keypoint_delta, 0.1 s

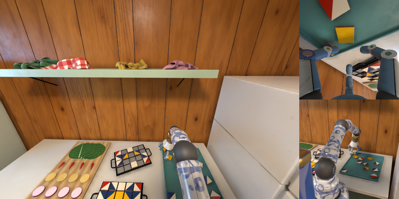R 124 713 665, -20 96 17, -88 -10 -47, 60, tips 0 -38 140, 33 19 140, -32 19 139. Base. Camera 768, 0 35 94, 100 0 0

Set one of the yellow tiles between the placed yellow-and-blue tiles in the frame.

R516508498502500504497500494t500499500i500501500m500500500 B500500500
